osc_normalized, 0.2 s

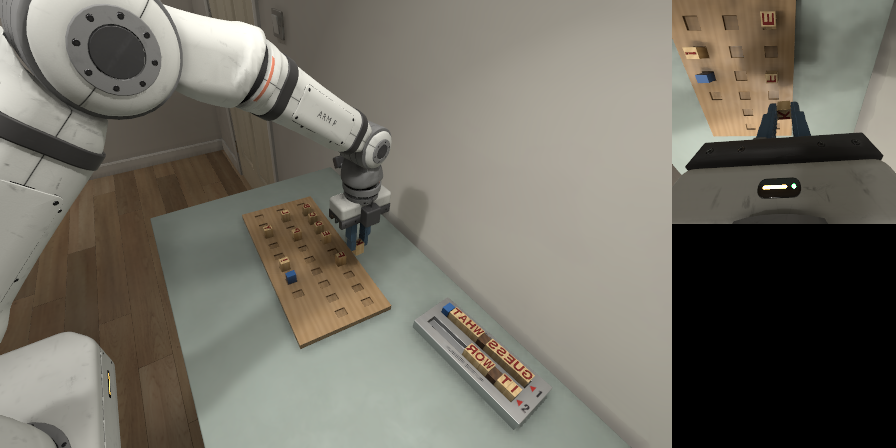R 656 142 940, 1 0 -100, 100 2 1, 19. Base. Camera 360 -267 1417, 39 65 -65, 87 -50 1

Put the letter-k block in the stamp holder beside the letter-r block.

[0.065, -0.277, -0.002, -0.005, 0.002, 0.021, 0.84, 0.000, 0.000, 0.000]
